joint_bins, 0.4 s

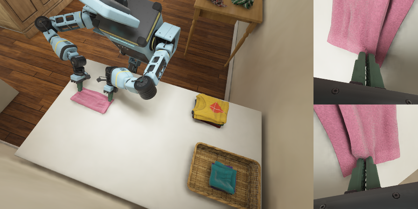R joints 113 55 -110 131 39 -67 -7, 470 -211 28, 52 7 -85, 85 10 52, 4. L joints 119 12 -113 120 51 -85 33, 436 24 28, 52 5 -85, -85 -11 -52, 4. Torso joints 393. Base. Camera 776 510 969, -43 -17 -88, -45 89 5

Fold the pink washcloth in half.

127 130 128 132 125 126 130 3 127 127 128 130 127 126 131 12 128 128 128 128
